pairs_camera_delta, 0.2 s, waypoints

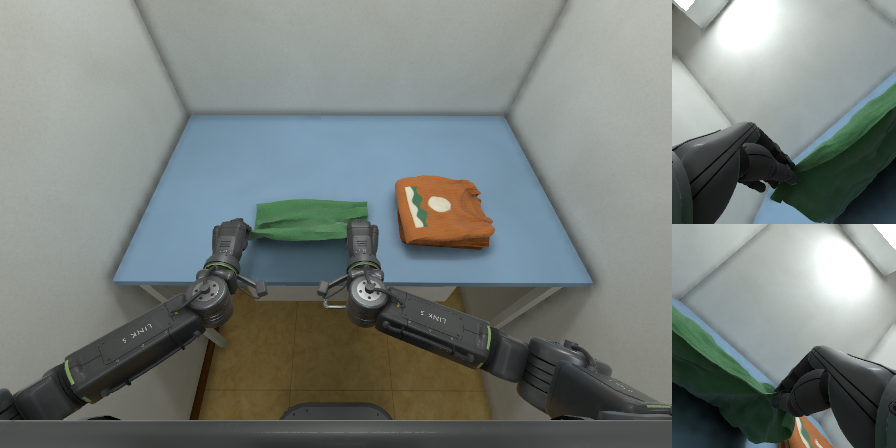R 39 17 676, 0 -11 99, 0 -99 -11, 0, tips 12 33 105, 14 43 105, 4 40 106, -10 38 102, -23 40 92. L -203 18 675, 0 -11 99, 0 99 11, 0, tips 12 -33 106, 17 -45 106, 4 -44 108, -10 -38 102, -24 -40 92. Base. Head 0 54. Camera 1498, 0 -58 -82

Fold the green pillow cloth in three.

R: position x=+1 y=-37 z=-17 rotation rx=+0.1 ry=+0.0 rz=+0.0 thumb thumb_x=+2 thumb_y=+17 thumb_z=-6 index index_x=+2 index_y=-12 index_z=-5 middle middle_x=+0 middle_y=-6 middle_z=-3 ring ring_x=+0 ring_y=+0 ring_z=+0 little little_x=+0 little_y=+0 little_z=+0 | L: position x=+1 y=-38 z=-17 rotation rx=+0.1 ry=+0.0 rz=+0.0 grip=+1 thumb thumb_x=+3 thumb_y=-23 thumb_z=-8 index index_x=+0 index_y=+14 index_z=-5 middle middle_x=+0 middle_y=+10 middle_z=-5 ring ring_x=+0 ring_y=+0 ring_z=+0 little little_x=+0 little_y=+0 little_z=+0 | base forward=+0 left=+0 turn_left=+0.0
